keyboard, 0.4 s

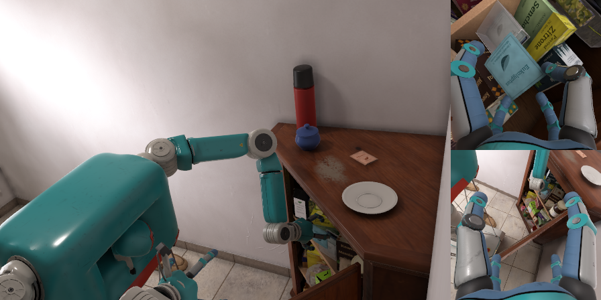R -168 649 593, 27 57 78, 75 38 -54, 126, tips 0 -73 123, 72 0 123, 0 72 123, -72 0 123. L 169 991 1081, 70 49 52, -60 1 80, 65, tips 0 38 123, 75 0 119, 0 -40 123, -32 0 122. Camera 1153, -8 50 86, 99 16 0

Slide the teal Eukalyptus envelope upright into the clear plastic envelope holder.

L> d12 f1 w13 i1 l1 x14
